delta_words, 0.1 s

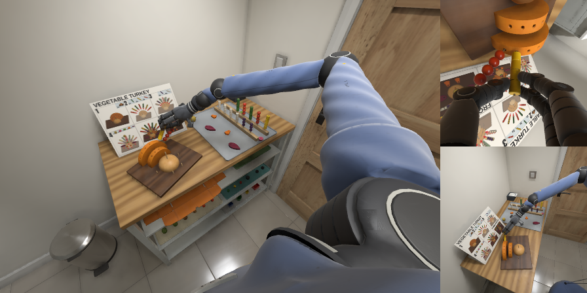R -291 515 691, -82 57 -2, -43 -64 -63, 10, tips 0 -16 176, 15 16 177, -15 16 178. Base. Camera 664, 0 69 72, 100 0 0

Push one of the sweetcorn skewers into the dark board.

R down 1 close 10 B500500500
